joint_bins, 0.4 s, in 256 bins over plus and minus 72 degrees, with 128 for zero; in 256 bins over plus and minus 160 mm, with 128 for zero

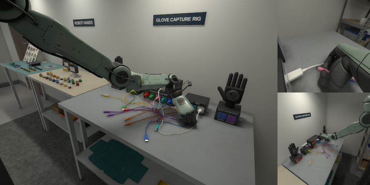R joints 23 46 36 -45 -85 134, 647 -418 -2, 24 -35 -91, -80 -60 2, 0, tips 23 43 128, 25 67 130, 8 52 79, -13 50 71. Torso joints 605. Base. Camera -70 -559 467, 74 53 -40, 59 -81 1

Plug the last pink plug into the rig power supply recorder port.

127 122 145 128 120 121 1 129 132 127 128 124 126 128 129 126 128 129 125 128 128 128 128
